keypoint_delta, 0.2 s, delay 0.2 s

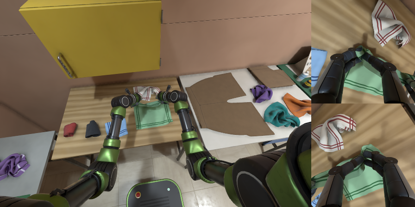R 49 764 569, -4 90 44, 94 19 -28, 0, tips 0 -7 142, 12 8 144, -12 9 144. L -137 762 551, -4 90 44, 83 -21 51, 0, tips 0 5 143, 12 -6 145, -12 -6 145. Base. Head -9 54. Camera 1654, 0 82 58, 100 0 0

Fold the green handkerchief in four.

R499519520498498504498498505t500506497i500495498m500495498 L498519520499498505499498505t500495498i500504498m500505498 B500500500 E500500
